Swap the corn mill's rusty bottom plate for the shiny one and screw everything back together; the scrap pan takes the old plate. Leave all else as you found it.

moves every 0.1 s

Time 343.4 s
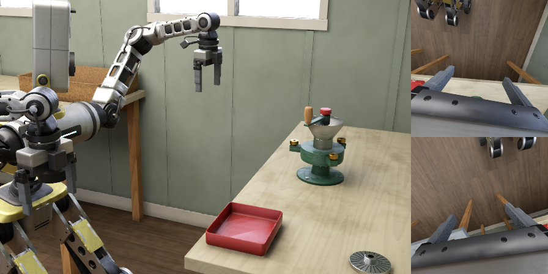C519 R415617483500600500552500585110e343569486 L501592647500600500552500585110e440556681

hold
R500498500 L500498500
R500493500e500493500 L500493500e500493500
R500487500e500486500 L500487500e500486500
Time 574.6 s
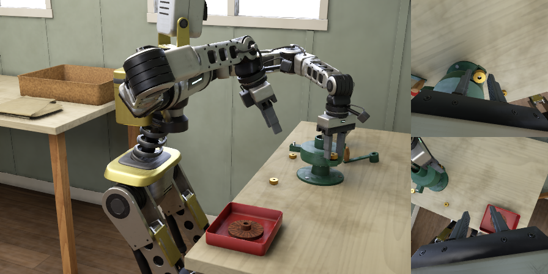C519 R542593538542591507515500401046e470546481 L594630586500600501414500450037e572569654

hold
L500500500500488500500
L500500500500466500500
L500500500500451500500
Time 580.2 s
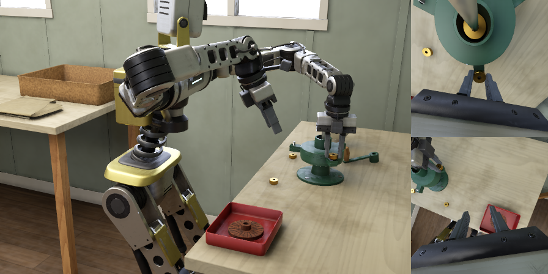C519 R542593538542591507515500401046e470546481 L594631586500600500596500471027e572566654

L500500499500552500500
L500500499500552500500
L500500499500551501500e500501499
L500500499500551501500
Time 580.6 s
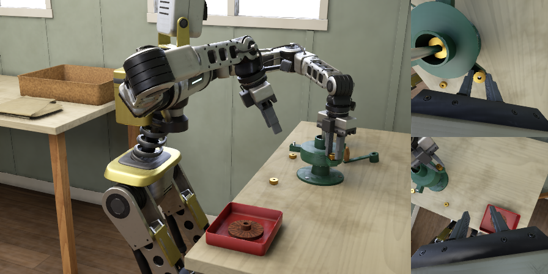C519 R542593538542591507515500401046e470546481 L594631586500600500555500417027e572568654

L499500500500551500500
L499500500500551500500e500501501
L499500500500551501500
L499500500500540501500
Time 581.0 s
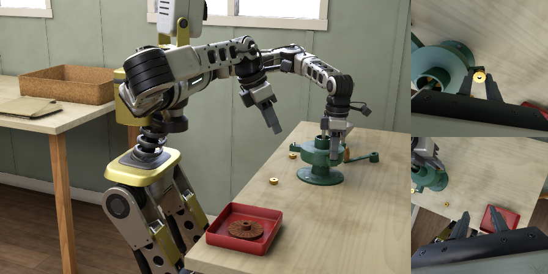C519 R542593538542591507515500401046e470546481 L594631586499600501475500403028e572569654

L500500500500520500500
hold
hold
L500500500500514500500
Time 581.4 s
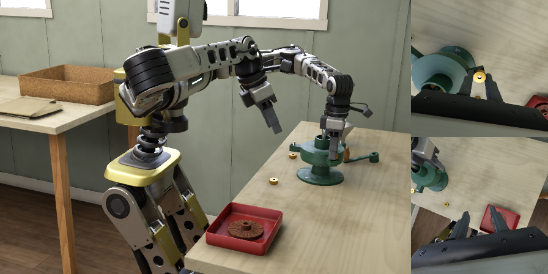C519 R542593538542591507515500401046e470546481 L594631586500600501463500407027e572569654

L500500500500525500500
L500500500500518500500
hold
hold
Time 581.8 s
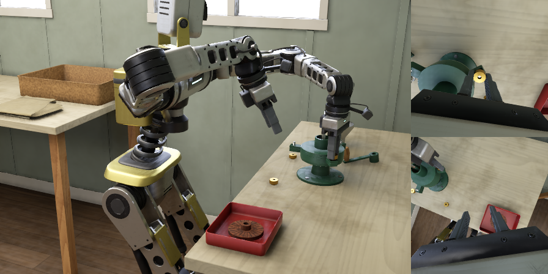C519 R542593538542591507515500401046e470546481 L594631586500600501444500417025e572570654

L500500500500515500500e500497499
L500500500500526500500
L500500500500520500500
hold
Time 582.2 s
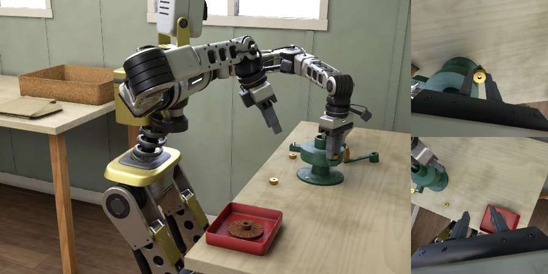C519 R542593538542591507515500401046e470546481 L594631586500600500427500432026e572569654

hold
L500500500500502500516
hold
hold
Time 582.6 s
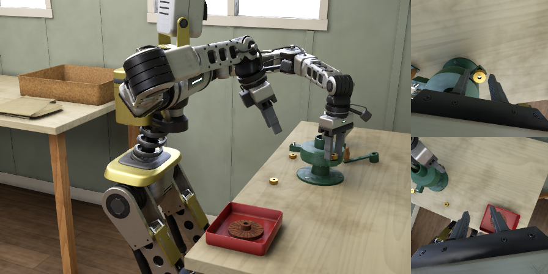C519 R542593538542591507515500401046e470546481 L594631586500600500426500433042e572569654

hold
hold
hold
L500493500
L499484500500497500500
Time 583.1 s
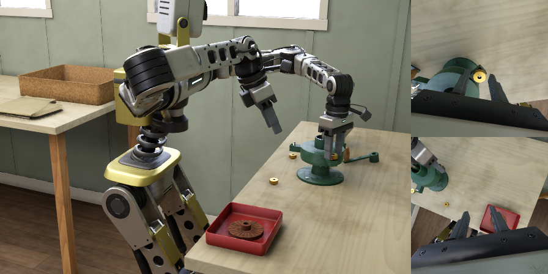C519 R542593538542591507515500401046e470546481 L594629586500600500425500434042e572569654

L493476501500489500500
L485474502500479500500
L475481504500468500500e498486509
L468492506500460500500e497487514
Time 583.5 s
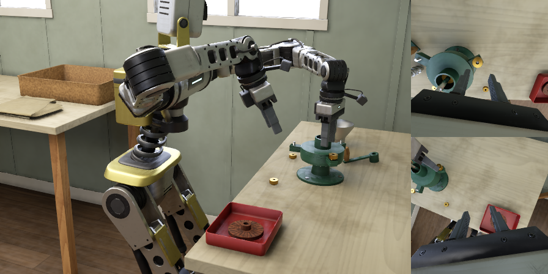C519 R542593538542591507515500401046e470546481 L588620587500600500449500414042e571564657

L466501507500456500500
L465507507500455501500
L466511506500455501500
L467513506500454500500e499498505
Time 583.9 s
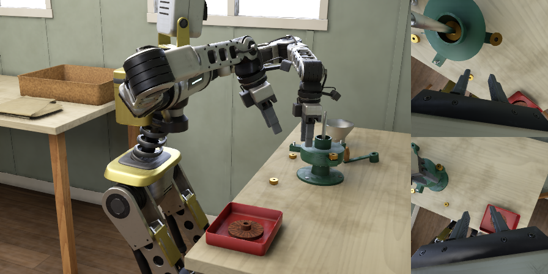C519 R542593538542591507515500401046e470546481 L572622590500600500514500401042e570562662

L468516506500454500500e499497502
L470518506500455500500
L471522506500455501500
L473527505500457501500
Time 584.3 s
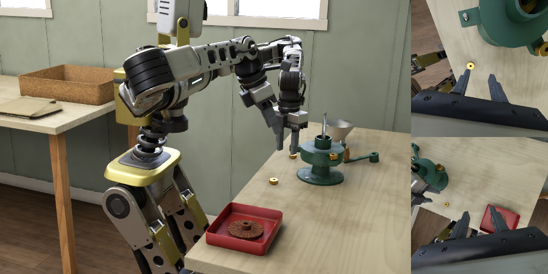C519 R542593538542591507515500401046e470546481 L559630593500600500574499433042e570563663

L479533504500467501500
L486534502500479500500
L493527501500490500500e502510495
L498518500500497500500e501506496
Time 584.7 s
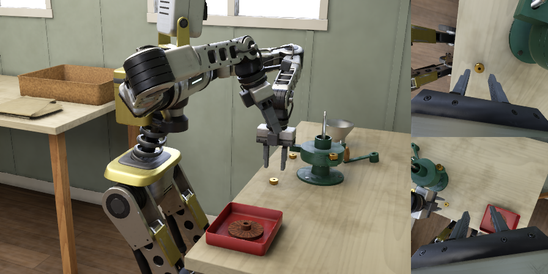C519 R542593538542591507515500401046e470546481 L552643594500600500592500462042e571569661

L500509500
hold
hold
hold
hold
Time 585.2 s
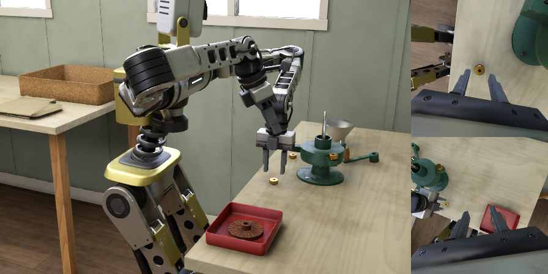C519 R542593538542591507515500401046e470546481 L552646594500600500593500463042e571570660

L500504500
L500510500
L500515499
L500517499
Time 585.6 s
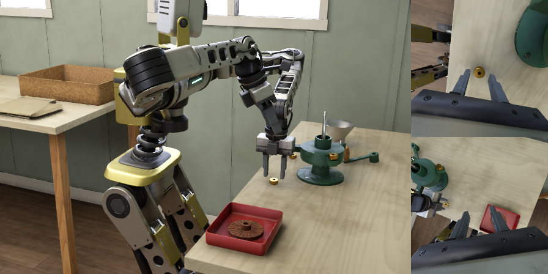C519 R542593538542591507515500401046e470546481 L552650594500600500593500463042e572573659

L500513500
L500508500
L500504500
hold
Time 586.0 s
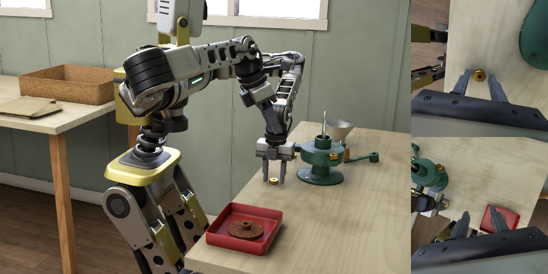C519 R542593538542591507515500401046e470546481 L552654594500600500593500462042e572575659

hold
hold
L501500500500500500472
hold
hold
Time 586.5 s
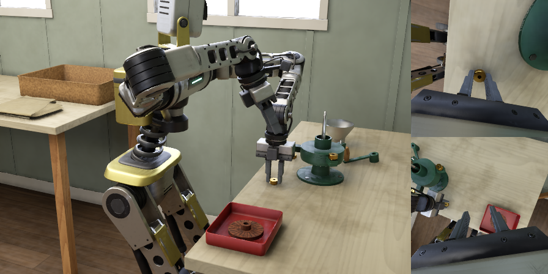C519 R542593538542591507515500401046e470546481 L552654594500600500593500462025e572575659

hold
hold
hold
L500492501
L500483501500497500500
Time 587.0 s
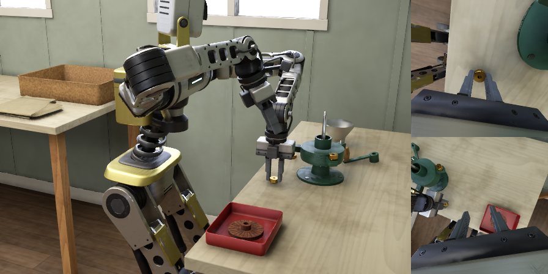C519 R542593538542591507515500401046e470546481 L552652594500600500593500463025e572574659

L502473503500484500500
L504467506500469500500e498482513
L506470507500460500500e497483512
L506478508500456501500e497488513
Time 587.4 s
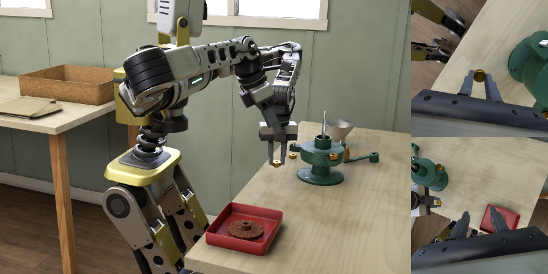C519 R542593538542591507515500401046e470546481 L554640596501600500600499503025e571568664

L507482508500454501500e497492514
L507483509501453500500e497491513
L507483509501453500500e496490511
L508483510500453500500e495491514
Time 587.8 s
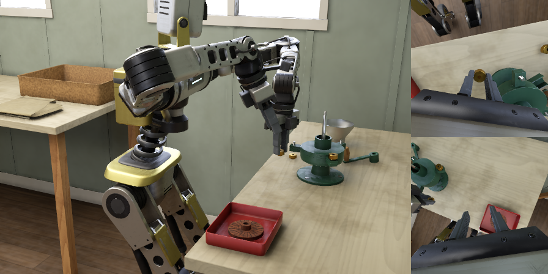C519 R542593538542591507515500401046e470546481 L557631600500600500567500574025e569564670

L508484511500454500500e495493516
L508485511500454500500e495493514
L509486511500453500500e494491513
L510486512500453500500e493492514
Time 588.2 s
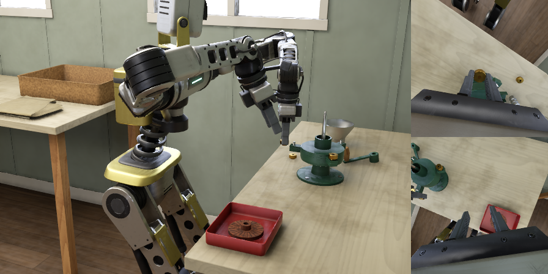C519 R542593538542591507515500401046e470546481 L561625606500600500502500600025e567560676

L509487513500454500500e493493514
L510487513501454500500e494495513
L510488513501453500500e493493513
L511490514500453500500
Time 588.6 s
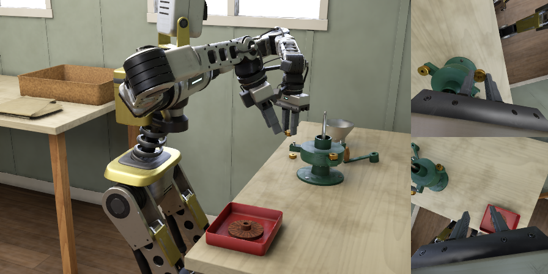C519 R542593538542591507515500401046e470546481 L565619611500600500436500577025e564557682

L512493516500455500500
L513498516500457500500
L510509513500464500500
L507518509501473500500
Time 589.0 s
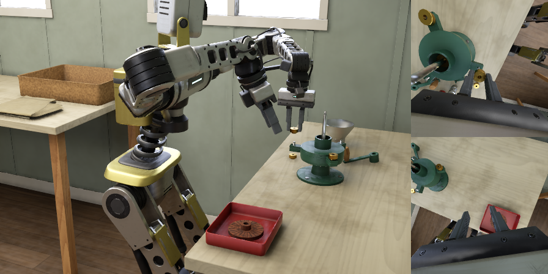C519 R542593538542591507515500401046e470546481 L570621618499600500404499527025e561558689

L504518505501485500500
L501512501500495499500
L499506500e500499500
L500502500500500500500
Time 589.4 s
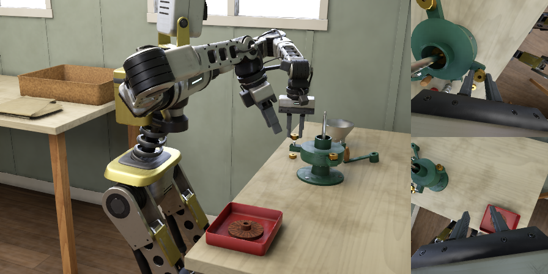C519 R542593538542591507515500401046e470546481 L571625619500600500402500519025e561560689

hold
hold
hold
L499501500
L499503500
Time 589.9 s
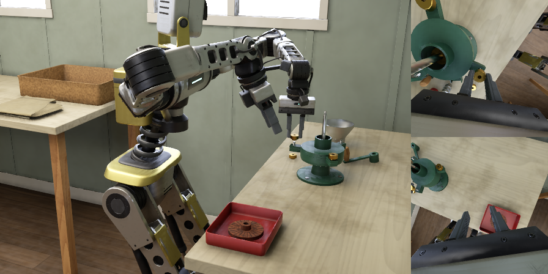C519 R542593538542591507515500401046e470546481 L571626619500600500402500519025e561560689

L500506500
L500507500
L500507500
L500505500
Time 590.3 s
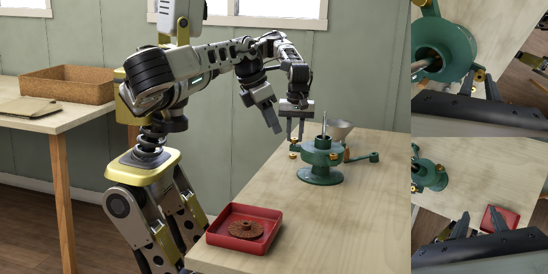C519 R542593538542591507515500401046e470546481 L571629619500600500402499519025e561561689

L500503500
hold
hold
L500500500500522500500
L500500500500545500500
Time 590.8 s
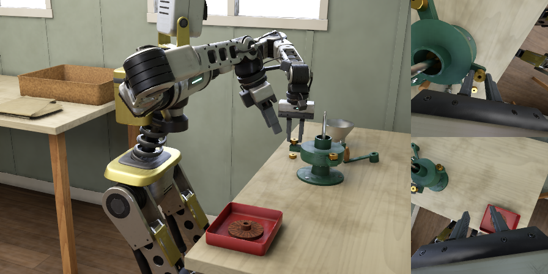C519 R542593538542591507515500401046e470546481 L571629619500600500405500532025e561562689

L500500500500554500500e500501500
L500500500500554500500
L500500500500554501500
L500500500500554501500e500500501
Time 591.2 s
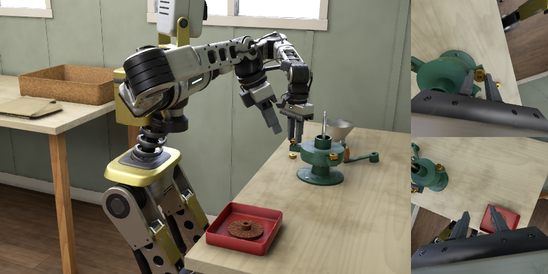C519 R542593538542591507515500401046e470546481 L571629618500600500459500591025e561563689

L500500500500554500500
L500500500500554500500
L500500500500554501500e500501501
L501500500500554500500
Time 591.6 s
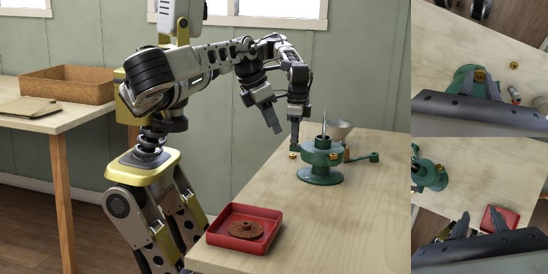C519 R542593538542591507515500401046e470546481 L571629618500600500539500592025e562563689

L501500500499554500500
L501500500499554501500e500501500
L501500500500554500500
L501500500500554500500
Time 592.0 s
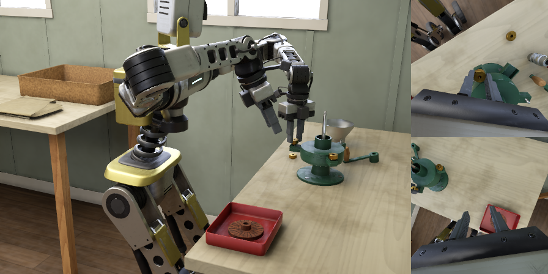C519 R542593538542591507515500401046e470546481 L571629618500600500594500534025e562564689

L501500500500554500500e500500500
L501500500500554500500
L501500500500554500500
L501500500499554500500e500502500
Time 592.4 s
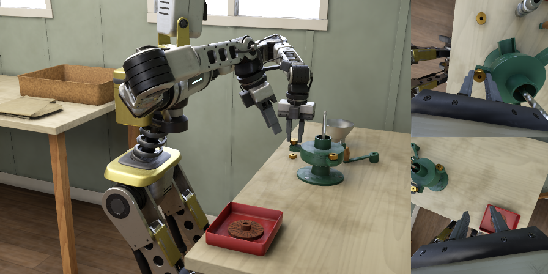C519 R542593538542591507515500401046e470546481 L571629618500600500593501463025e562565689

L501500500499554500500
L501500500500554500500
L501500500500554500500e500499500
L501500500499554500500
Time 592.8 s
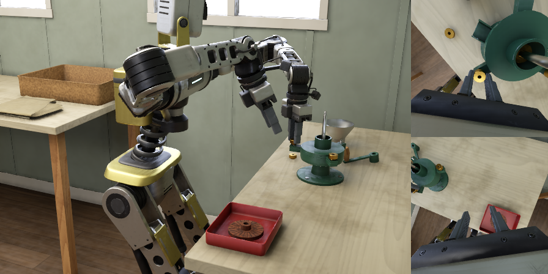C519 R542593538542591507515500401046e470546481 L571629618499600500526500403025e562565689

L500500500500554500500
L500500500500554500500
L500500500499555500500e499499501
L500500500499555500500
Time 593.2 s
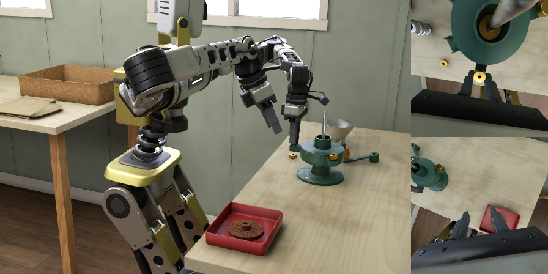C519 R542593538542591507515500401046e470546481 L571629618500600501456500410025e562566689

L500500500500554500500
L500500500499550500500
L500500500499531501500
L500500500500511501500
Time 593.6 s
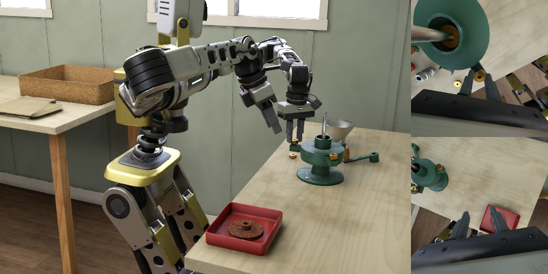C519 R542593538542591507515500401046e470546481 L571630619500600500405500468025e562567690

hold
hold
L500500500500500500511
hold
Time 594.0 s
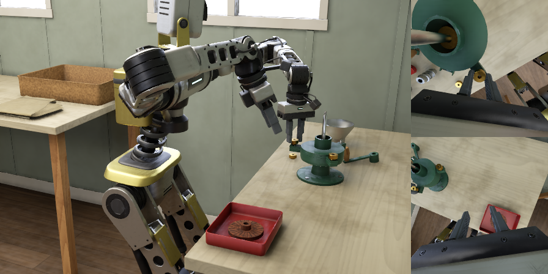C519 R542593538542591507515500401046e470546481 L571630618500600500405500470037e562567690

hold
hold
L500500500500496500500e500496499
L500500500500476500500e500496499
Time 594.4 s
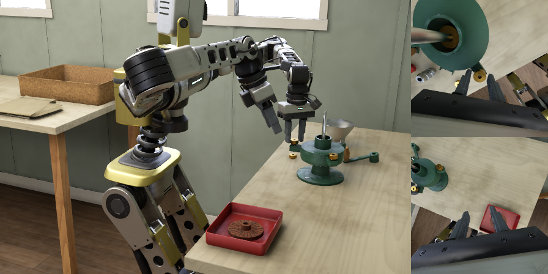C519 R542593538542591507515500401046e470546481 L571629619500600500407500462036e562566690

L500500499500456500500
L500500500500447500500
L500500500500446500500e500498499
L500500500500446500500
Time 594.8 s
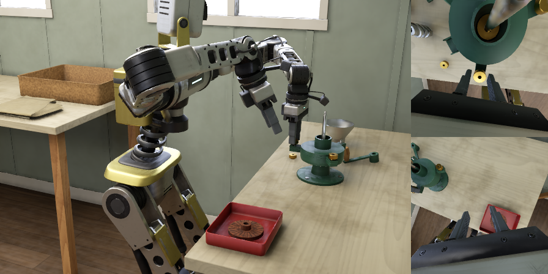C519 R542593538542591507515500401046e470546481 L571630618500600500462500408036e562566689

L500500500500445500500
L500500500500445500500e500498499
L500500500500445500500
L500500500500445500500
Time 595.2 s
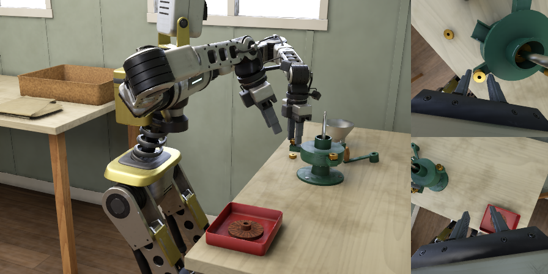C519 R542593538542591507515500401046e470546481 L571629618500600500544500410036e562565689

L500500500500445500500e500497499
L500500500500446500500
L500500500500446500500
L500501500501445501500e500497500
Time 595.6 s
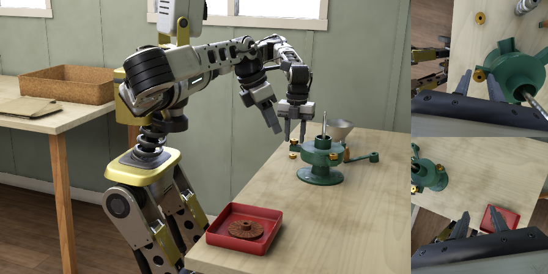C519 R542593538542591507515500401046e470546481 L571630618500600500596500472036e561565689

L500500500500445501500
L500499500500445500500
L500500500500445500500
L500500500501446500500e501498498
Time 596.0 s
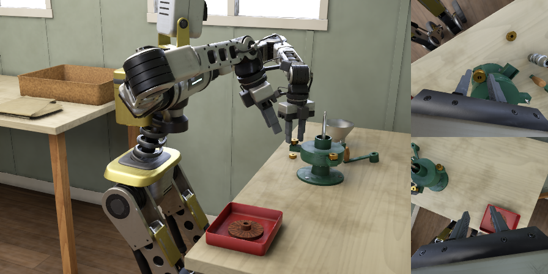C519 R542593538542591507515500401046e470546481 L571630618499600500585501553036e561564689

L500500500501446500500
L500500499500445500500
L500500500500449500500e499496501
L501500500500468500500
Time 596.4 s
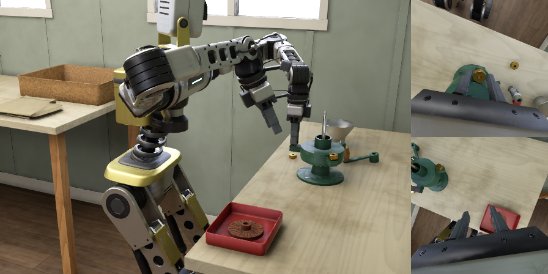C519 R542593538542591507515500401046e470546481 L571630618499600500525500597036e561563689

L500500500
hold
L500500500500500500478
L500500500
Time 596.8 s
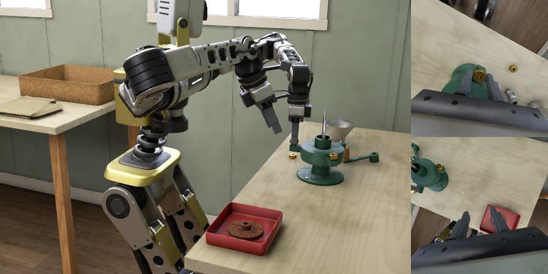C519 R542593538542591507515500401046e470546481 L571630618499600500521500598027e561563689

hold
hold
L500500500500504500500
L500500500500523500500
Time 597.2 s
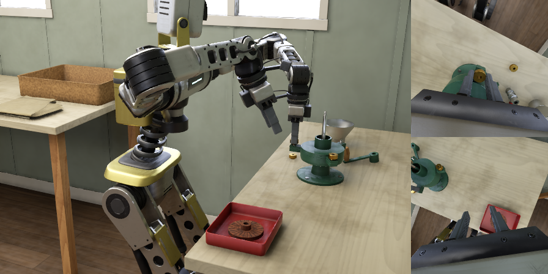C519 R542593538542591507515500401046e470546481 L571630618499600500528500596027e561563689

L500500500500544500500
L500500500500553500500
L500500500500555500500e500500501
L500500500500555500500
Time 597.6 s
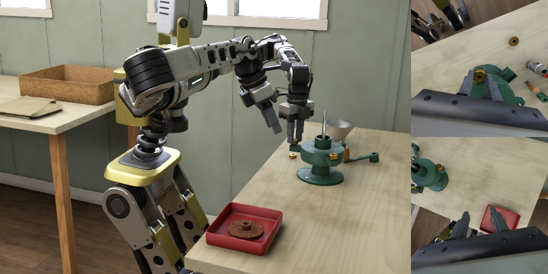C519 R542593538542591507515500401046e470546481 L571630618500600500588500547027e562564689

L500500500500555500500
L500500500499555500500e499499502
L500500501499555500500
L500500501500554500500
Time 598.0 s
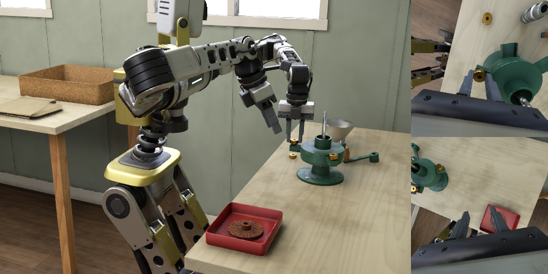C519 R542593538542591507515500401046e470546481 L571630618500600500594500466027e561564689

L500500500500554500500
L501500500500555500500e500499500
L501500500500555500500
L501500500500555500500
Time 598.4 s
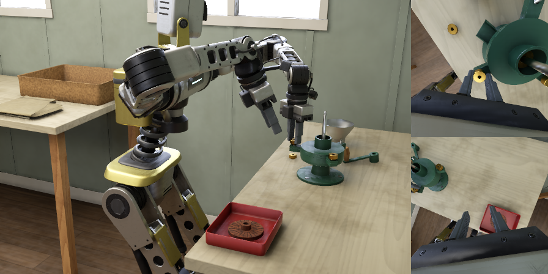C519 R542593538542591507515500401046e470546481 L571630618500600500538500407027e561565689

L501500500500555500500
L501500500500555500500e500499501
L501500500500555500500
L501500500500555500500
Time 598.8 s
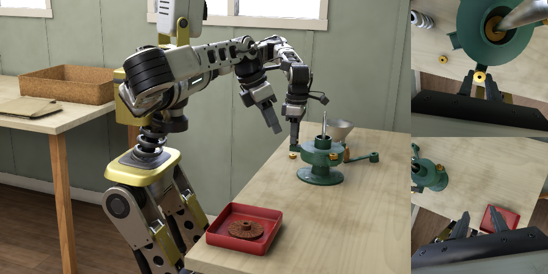C519 R542593538542591507515500401046e470546481 L571630618499600500456500410027e562565689

L501500500500554500500
L501500500499554500500e500501499
L501500500499551500500
L501500500499532500500
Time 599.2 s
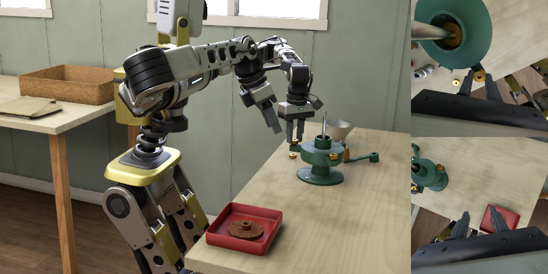C519 R542593538542591507515500401046e470546481 L571630619500600500406500465027e562566689

hold
L501500500500502500500
L501500500500500500500
L501500500500499500510
